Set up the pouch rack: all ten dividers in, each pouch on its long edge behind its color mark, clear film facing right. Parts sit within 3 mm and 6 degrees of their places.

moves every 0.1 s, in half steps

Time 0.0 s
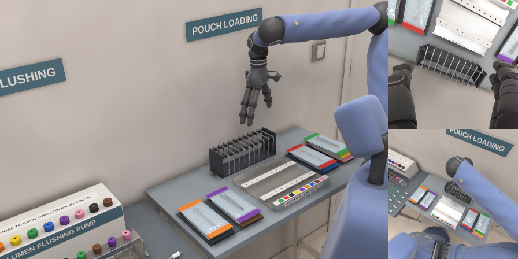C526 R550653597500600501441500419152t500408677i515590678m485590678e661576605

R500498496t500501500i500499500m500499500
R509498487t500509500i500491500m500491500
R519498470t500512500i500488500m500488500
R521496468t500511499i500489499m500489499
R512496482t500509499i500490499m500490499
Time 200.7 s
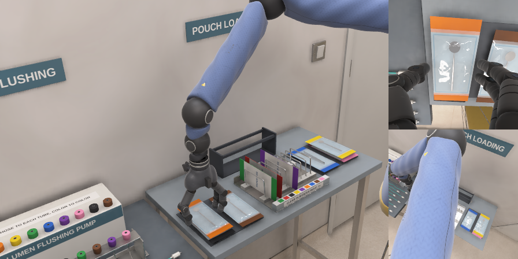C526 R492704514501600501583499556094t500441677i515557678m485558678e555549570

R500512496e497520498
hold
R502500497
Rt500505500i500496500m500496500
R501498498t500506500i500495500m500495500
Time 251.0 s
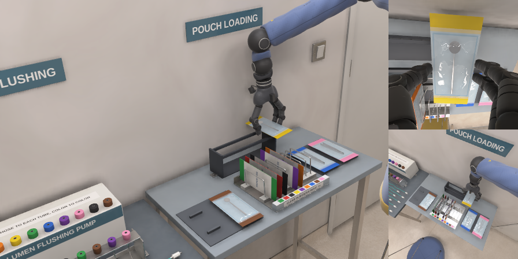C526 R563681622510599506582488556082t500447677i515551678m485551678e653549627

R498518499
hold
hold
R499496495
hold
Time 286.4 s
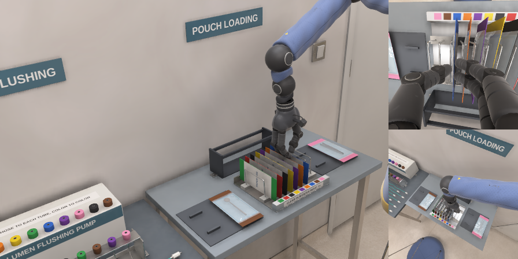C526 R574683573511599507417513446004t500486677i515513678m485512678e640549625

R499480497t500496500i500504500m500504500
R496468495498494499500t500487500i500512500m500513500
R488462488498488499500t500480500i500520500m500521500
R473470475497478501500t500475500i500526500m500526500
R457484463496468500500t500473500i500528500m500528500e456488488
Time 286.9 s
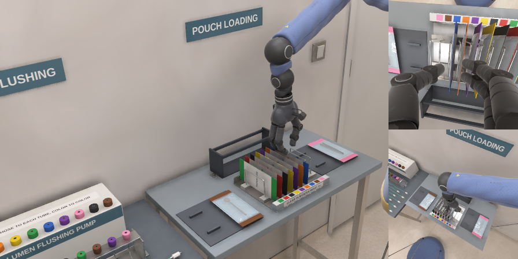C526 R571676571510599507422512439041t500467677i515531678m485531678e638545624

R450494459494458499500t500474500i500527500m500527500e445492483
R448496458493450500500e451496485
R450498459492444502500e459500487
R452498460492438502500e460500488
R453498461492434502500e460500485
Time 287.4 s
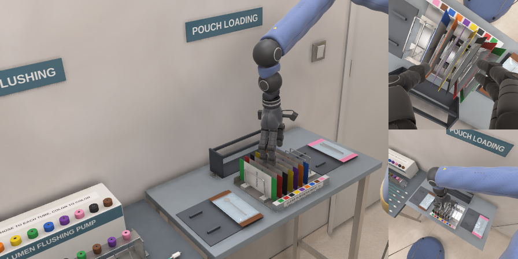C526 R557676561507600505458507410093t500442677i515557678m485557678e623543620

R452496460493434503500e459498483
R450496459493434503500e459496483
R450498459493434503500e461498484
R450498459493432503500e463498485
R450500459492432505500e465502484
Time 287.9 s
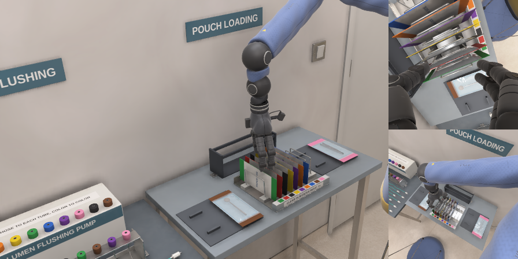C526 R544676551504600502518501402093t500441677i515557678m485557678e611542615

R450496459494434506500e463496480
R452496460497434505500e461494479
R452496460498434503500e454494472
R450498459499434502500e452494471
R450498459499434502500e451492469
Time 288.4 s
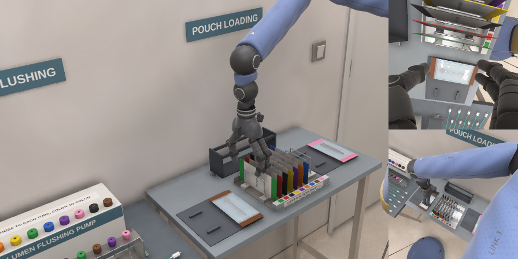C526 R531676541500600500571500430093t500441677i515557678m485558678e598539608

R450498459499436502500e450490466
R452504460499436502500e448494462
R454514464499436502500
R466532471500434500500
R479546481500434500500
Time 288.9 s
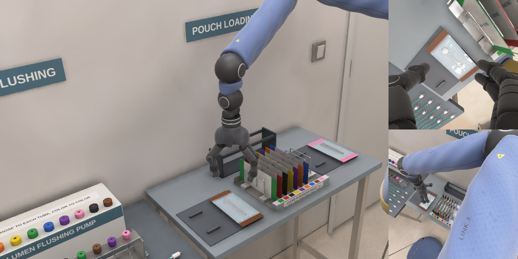C526 R518680532501600500598499482093t500441677i515557678m485558678e584538598

R490554489499434502500e473520482
R499552495499436502500
R501544498501440503500
R502538497499446502500
R502530497499456502500e500528504
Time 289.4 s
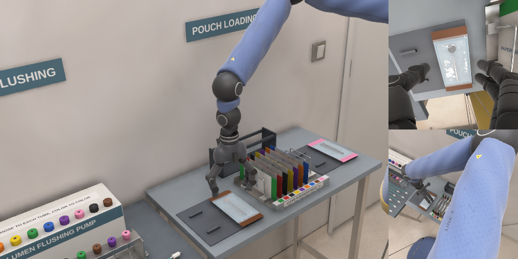C526 R517693531500600500593500537093t500441677i515557678m485558678e578542594

R502524497500464500500e504544509
R501518498500474500500e506538510
R499510497500484500500
R499504497502492501500
hold
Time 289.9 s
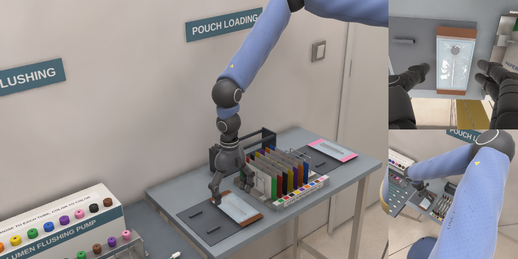C526 R517698531500600500583500556093t500441677i515557678m485558678e578548594

hold
hold
R507508492500502500500
R511520486501504498500
R512526484502504497500
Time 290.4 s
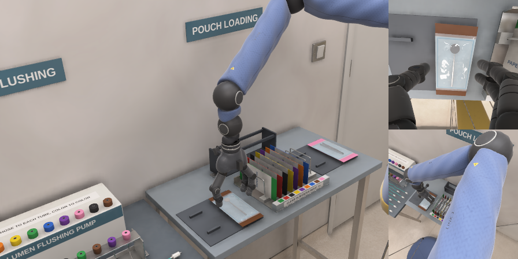C526 R518700530501600500583499555093t500441677i515557678m485558678e577550594

R507524488
R505524491
R503524495
R502522497
R501518498
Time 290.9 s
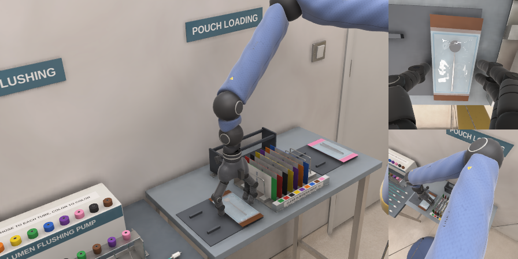C526 R519707528502600501584498554093t500441677i515557678m485558678e575556593

hold
R499502497
R499502497501500498500t500499500
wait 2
R501498498
R502496497t500503500i500496500m500496500
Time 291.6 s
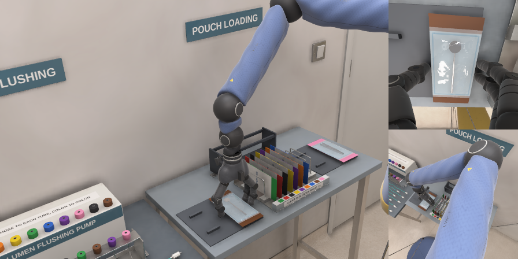C526 R519708528502600501584498554094t500441677i515557678m485557678e575557593

Rt500504500m500495500
Ri500496500m500495500
Rt500504500i500496500m500495500
Rt500499500i500496500m500499500
Rt500501500i500500499
Rt500504500i500499500m500498500
hold
Ri500498500m500497500
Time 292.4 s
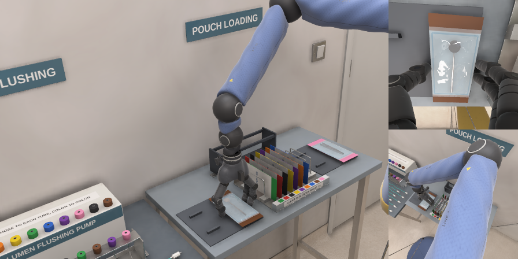C526 R519708528502600501584498554085t500445677i515553678m485552678e575556592

Ri500497500m500496500
hold
Rt500504500
hold
R501496498
R501486498
R499472497
R499454497
R499434497e510452506
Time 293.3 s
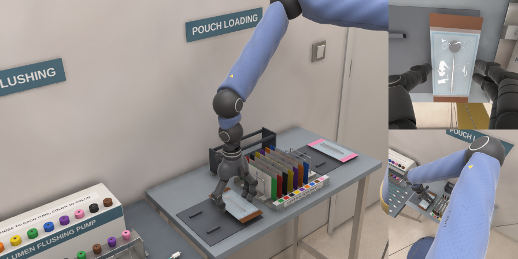C526 R519703528502600501584498554084t500446677i515552678m485552678e576553593

R499410497e515434506
R499394502e521426508
R511400521501500498500i500497500m500496500e537430520
R522416546e549440527
R533452573502500497500e562462541
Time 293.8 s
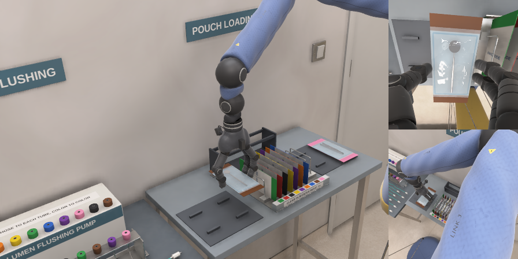C526 R521679533502600502584497554083t500446677i515552678m485551678e584534597

R543482593e569484548
R545498601502500497500e570490546
R547500602502498497500
R547498600502498497500
R546496599502500497500e579512547
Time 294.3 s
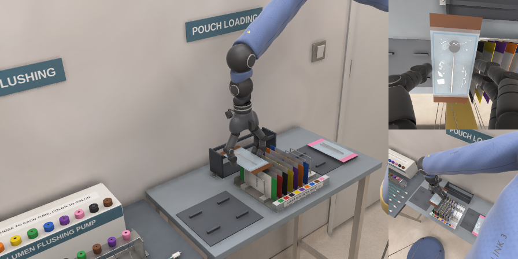C526 R534677559504600503583495555083t500446677i515551678m485551678e603531609

R546496599503500495500t500504500e581528548
R547498600
R547498600504498498500
R546498599504498498500e581526536
R545496601505500496500e576536533
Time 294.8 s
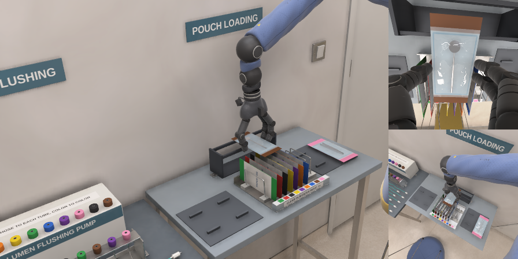C526 R546677587507600504582492556082t500447677i515551678m485551678e625535619

R546498602e571520526
R546498602504500498500e560502517
R547498598504498498500
R543500593504498498500
R538502585504500498500
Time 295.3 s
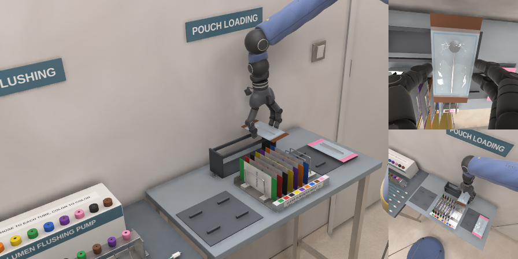C526 R559678613510599506582489556082t500447677i515551678m485551678e643537624

R527514556
R512522526e510528506
R504516505e498528503
hold
hold
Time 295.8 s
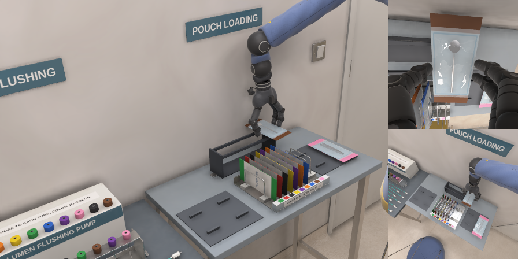C526 R562682622511599507582487556082t500447677i515551678m485551678e647541626

hold
R501508498
R501518498
R502522497501498498500
R500518496
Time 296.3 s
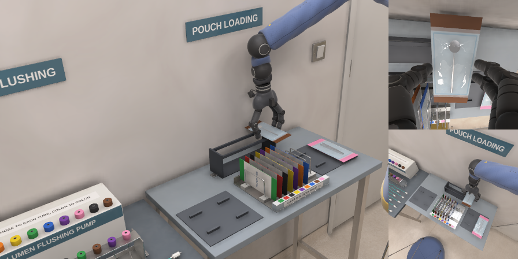C526 R563685622511599507582487556082t500447677i515551678m485551678e646543626

R500510496500500500500t500501500i500499500m500499500
Rt500499500i500501500m500501500
Rt500497500i500502500m500502500
Rt500496500i500504500m500504500
Rt500495500i500505500m500505500
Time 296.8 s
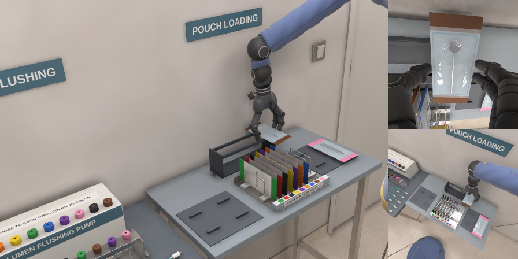C526 R563686622511599507582487556086t500444677i515553678m485553678e645544626

Rt500495500i500506500m500507500
Rm500505500
hold
hold
Rm500499500
R501498498496500507500m500499500e534526509
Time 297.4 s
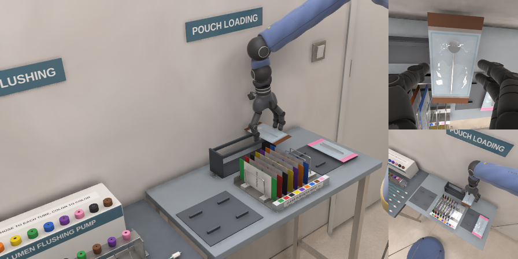C526 R563686622511599507582487556096t500440677i515559678m485559678e645544626

R503498499489500514500t500503500i500497500m500497500e568542515
R511494502485500521500i500498500m500498500
R512488503483500525500i500497500m500497500
R511484504481500528500t500503500i500496500m500496500
R510484506481502528500i500496500m500495500
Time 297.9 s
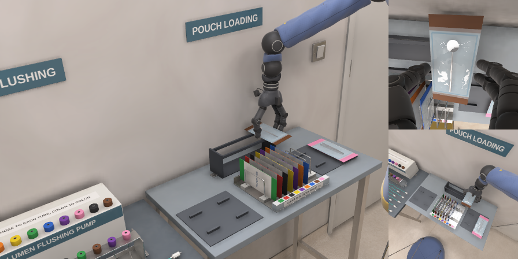C526 R564685623493600495582509557090t500443677i515556678m485555678e668551628

R513488505481502528500t500503500i500495500m500495500
R513490505481500528500t500506500i500495500m500495500
R515494506479500527500t500504500i500495500m500495500
R514492508481500528500t500504500i500495500m500495500
R515496506480500530500t500504500i500495500m500495500
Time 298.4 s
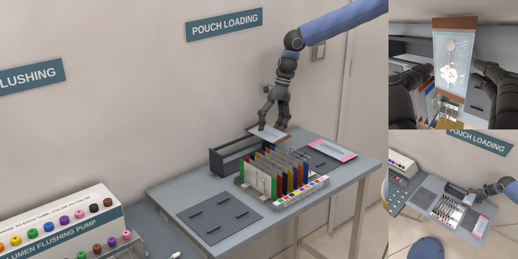C526 R567683625469593479577537552078t500448677i515549678m485548678e692557627

R515496506480500530500t500509500i500495500m500495500
R517498507481500528500t500505500i500495500m500495500
R515498509481500528500t500505500i500495500m500495500
R515500506480500525500t500505500i500495500m500495500
R513500505483500525500t500505500i500495500m500495500
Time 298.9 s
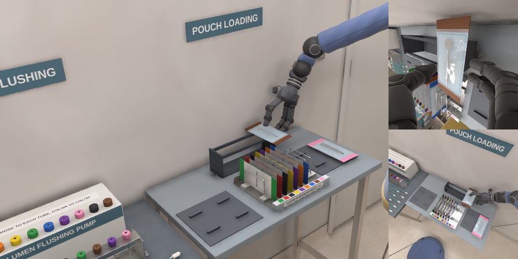C526 R570683627448578464564563544063t500456677i515542678m485541678e708564623

R511500504489502519500t500505500i500495500m500495500
R510502503493502512500t500505500i500494500m500495500
R504500500496500507500t500503499i500498499m500498499
Rt500504499i500497499m500497499
Rt500502500
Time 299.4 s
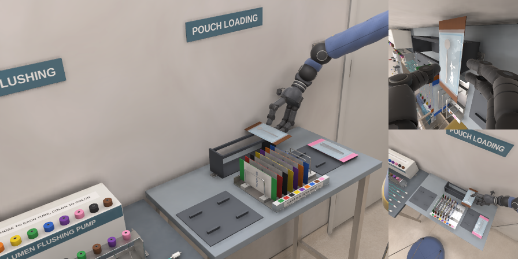C526 R571683628441569459557572540050t500463676i515536678m485536678e713567622

Rt500503500i500497500m500497500
R502498497499500502500
R506500501491502511500t500505500i500496500m500496500
R511504504485502521500i500496500m500496500
R513510505481500528500t500504500i500496500m500496500
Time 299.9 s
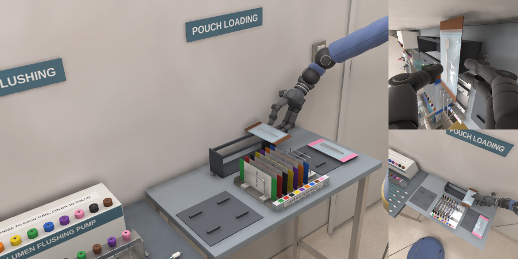C526 R573684629434560455550580534039t500469676i515531678m485531677e715569621

R510510503480500530500t500504500i500492500m500493500
R506512501480502530500t500504500i500496500m500496500
R503510499480502530500t500508500i500493500m500493500
R501508498480500530500t500501500i500500501m500501500
R500508496480500530500t500503499i500497500m500498500e478558498
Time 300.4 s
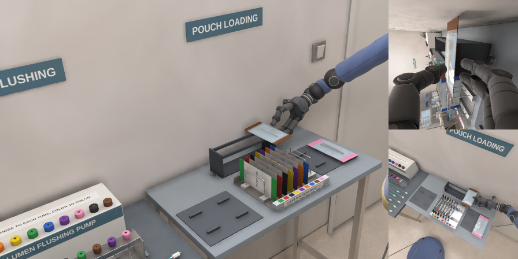C526 R573687629422533446527595518027t500475676i515525678m485525678e715580619

R499506495482502526500t500504500i500495500m500495500
R499504495485502521500t500504501m500490501
R499502495490502517500t500503501i500495500
R500498496493500512500t500504500i500495500m500495500
Rt500505500i500495500m500494500
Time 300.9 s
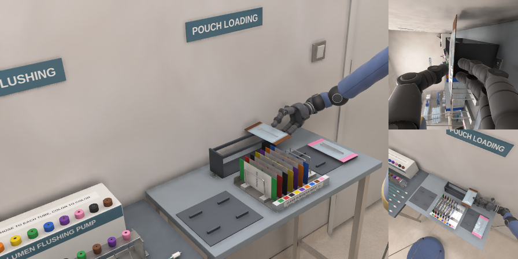C526 R573688629418515444512599509014t500480677i515518678m485516678e713591618

Rt500505500i500495500m500494500
Rt500505500i500495500
Rt500505500i500495500m500494500
Rt500505500i500495500m500495500
Rt500502500i500495500m500499499
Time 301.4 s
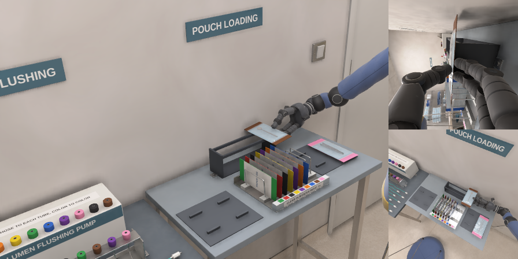C526 R573688629418514444512599508001t500487677i515511678m485510679e713592618

Ri500498500m500497499
R499494497t500504498i500499499m500495498
R500478496503500495500t500507497i500497498m500493497
R502462492506502490500
R503450488504502481500m500494498
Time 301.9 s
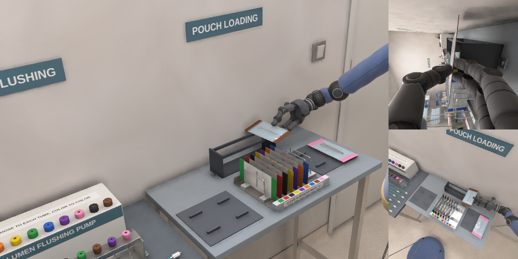C526 R573683628419520445517598510000t500488676i515510678m485508678e715587618

R505446484499504474500i500496499
R504442481492506467500
R504442477482510459500
R505440473476516453500
R506440466475520448500
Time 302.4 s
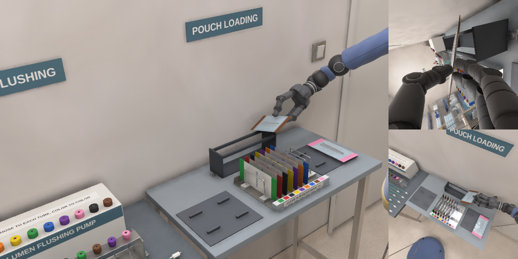C526 R574670623423539449549587493000t500488676i515510678m485508678e725573616

R505442461474524445500
R503446455471528443500
R504448451469534442500
R503452448470538440500
R505458445470542440500e498478503
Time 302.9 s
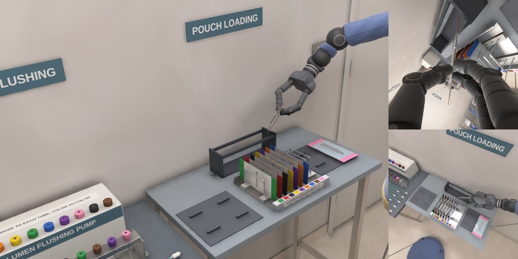C526 R576657612435563457576546454000t500488676i515509678m485508678e732566614

R504462442472548441500e489476507
R504464438471556439500
R503468437475558441500
R502482441479558446500
R499484443482560448500
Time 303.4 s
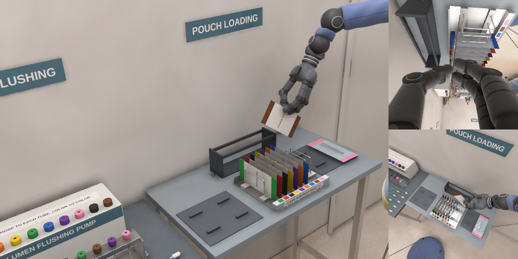C526 R577652598453582469551497414000t500488676i515509678m485508678e727561616

R500492444483562450500
R499496446486564452500
R499500451492566455500e419482526
R498502452494568459500e411476524
R498508457496568460500
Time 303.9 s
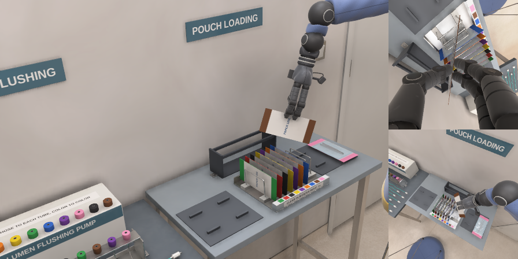C526 R578652586472595483488479403000t500488676i515510678m485508678e708557623

R496512460498566464500
R497520466501564468500
R497518473505562473500e405482511
R496518479506558474500e408458510
R494516483509552477500e405442504
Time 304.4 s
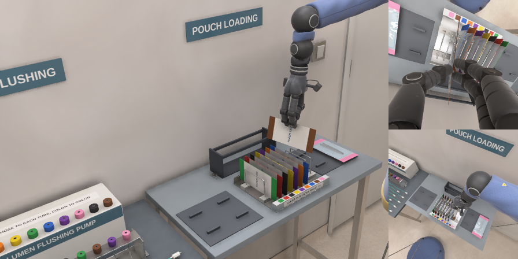C526 R577658580491599494434490426000t500488676i515510678m485508678e683551628

R497516486508546482500e418438498
R497516489509540485500e428450497
R499510495506526490500e457474498
R499502497502512497500
Ri500496498m500497499
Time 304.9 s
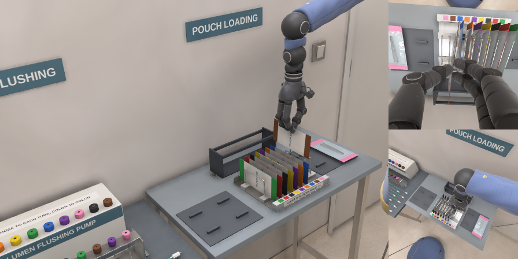C526 R577661579500600500417500444000t500488676i515510678m485508678e667541627

R502496497500500500500
R500496496501498498500
R498506487504494493500
R498520476507490488500e430488493
R496538475509492489500e422480491
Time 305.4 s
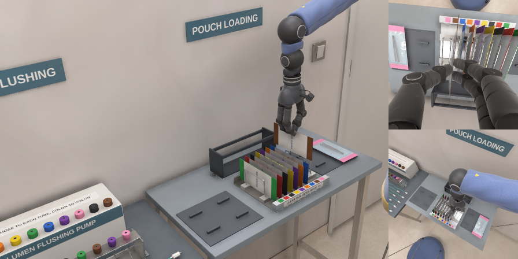C526 R577664576505600503420506440000t500488676i515509678m485508679e659539627

R499550483507494492500e441496493
R505554491e469522498
R507548500
R508542502
R507536500
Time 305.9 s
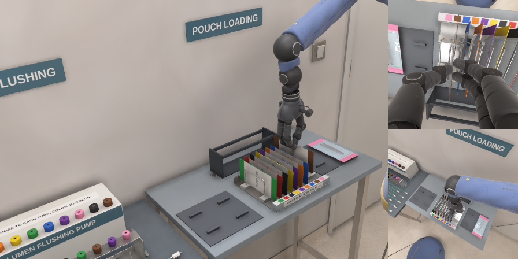C526 R578678576508600505421509439000t500488676i515509678m485508679e650543626

R504520498
hold
hold
hold
hold
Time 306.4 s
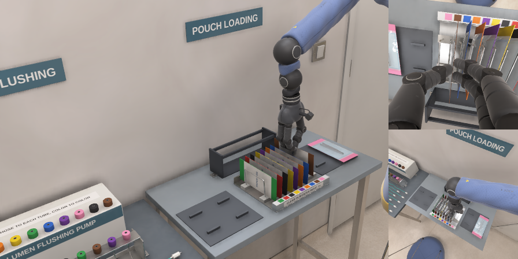C526 R578680576507600505421509439000t500488676i515509678m485508679e649545627

R501504498501502498500
R503512499
R503514499501502498500
R505512499502502501500
R504506498502502501500
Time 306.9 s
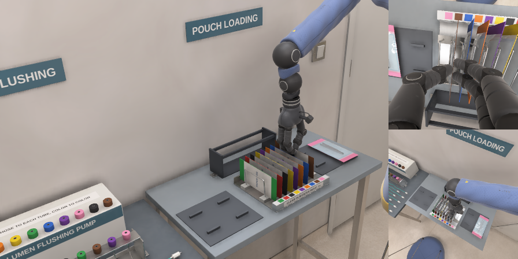C526 R579683576508599506420510441000t500488676i515509678m485508679e648547627

Rt500504499i500497499
Rt500501500i500499500m500499500
Rt500499500i500501500m500501500
Rt500498500i500502500m500502500
Rt500498500i500503500m500503500
